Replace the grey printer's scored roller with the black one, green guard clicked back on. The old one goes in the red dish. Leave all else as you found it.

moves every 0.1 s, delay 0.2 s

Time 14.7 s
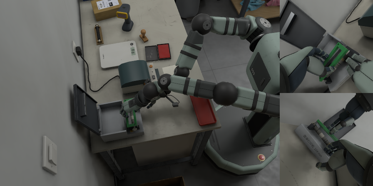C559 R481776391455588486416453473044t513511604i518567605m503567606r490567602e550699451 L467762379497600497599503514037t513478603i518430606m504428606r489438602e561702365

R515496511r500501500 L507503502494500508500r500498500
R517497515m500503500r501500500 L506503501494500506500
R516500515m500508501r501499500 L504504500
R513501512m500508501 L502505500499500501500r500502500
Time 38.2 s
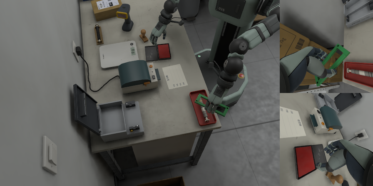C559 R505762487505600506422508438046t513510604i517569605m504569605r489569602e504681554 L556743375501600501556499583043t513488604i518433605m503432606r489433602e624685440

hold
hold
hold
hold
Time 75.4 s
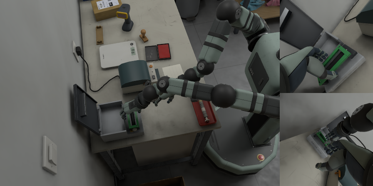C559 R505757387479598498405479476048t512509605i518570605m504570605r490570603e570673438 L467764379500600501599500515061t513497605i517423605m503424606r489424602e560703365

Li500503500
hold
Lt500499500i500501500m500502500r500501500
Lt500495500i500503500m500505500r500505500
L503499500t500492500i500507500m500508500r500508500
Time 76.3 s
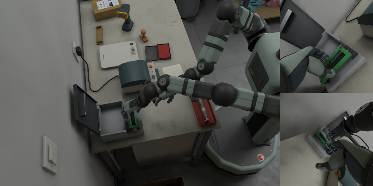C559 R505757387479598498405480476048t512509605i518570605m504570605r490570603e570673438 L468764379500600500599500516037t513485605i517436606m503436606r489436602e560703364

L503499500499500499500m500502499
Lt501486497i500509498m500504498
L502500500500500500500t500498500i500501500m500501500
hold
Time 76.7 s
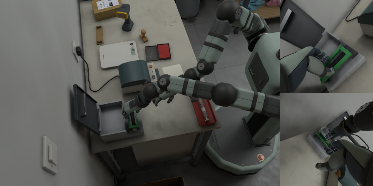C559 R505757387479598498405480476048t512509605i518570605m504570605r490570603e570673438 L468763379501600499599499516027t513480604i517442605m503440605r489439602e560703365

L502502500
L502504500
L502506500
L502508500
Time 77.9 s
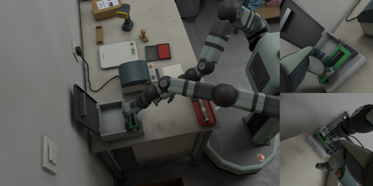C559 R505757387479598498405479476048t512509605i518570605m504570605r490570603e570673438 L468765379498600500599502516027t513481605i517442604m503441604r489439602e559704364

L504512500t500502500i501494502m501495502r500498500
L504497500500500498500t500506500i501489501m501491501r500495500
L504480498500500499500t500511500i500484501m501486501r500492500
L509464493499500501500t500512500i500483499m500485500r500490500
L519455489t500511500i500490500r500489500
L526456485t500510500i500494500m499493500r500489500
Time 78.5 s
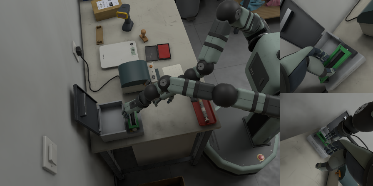C559 R504758387480598498405480476048t512509605i518570605m504570605r490570603e570673438 L468759377499600500599501516050t513490605i518427606m504428606r489432602e561698362

L526461482i500498500e517469474
L521471485
L516481489t500501500
L509490495
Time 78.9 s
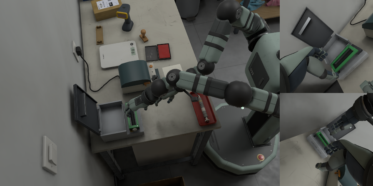C559 R505757387479598498405479476048t512509605i518570605m504570605r490570603e570672438 L478743370498600499599502516066t513500605i518421605m503421606r489421603e569683352

L504495499
hold
hold
hold
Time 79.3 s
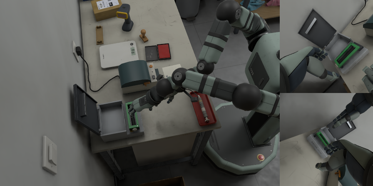C559 R505757387479598498405480476048t512509605i518570605m504570605r490570603e570672438 L480740369498600499599502516066t513500605i518421605m503421606r489421603e571681350

hold
hold
L501500501
hold
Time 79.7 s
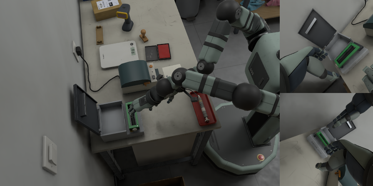C559 R505757387479598498405480476048t512509605i518570605m504570605r490570603e570672438 L480740369498600499599502516066t513500605i518421605m503421606r489421603e571681350

hold
hold
hold
hold
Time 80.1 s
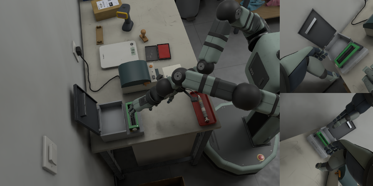C559 R505757387479598498405480476048t512509605i518570605m504570605r490570603e570672438 L480740369498600499599502516066t513500605i518421605m503421606r489421603e571681350

done
